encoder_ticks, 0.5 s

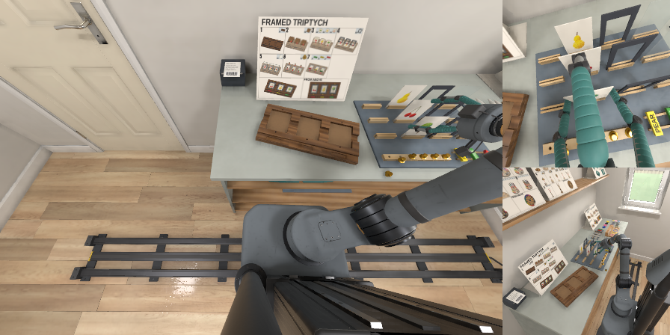R joints 77 -13 23 96 41 62 -146, 476 -477 96, 75 2 -66, 35 -86 37, 105. Torso joints 550. Base. Camera 4 171 565, 47 1 -89, 3 -100 0
2926,1899,2315,3142,2516,2759,385,105,550,0,0,2048

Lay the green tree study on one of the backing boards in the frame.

2907,1905,2261,3107,2433,2800,485,102,550,0,0,2048
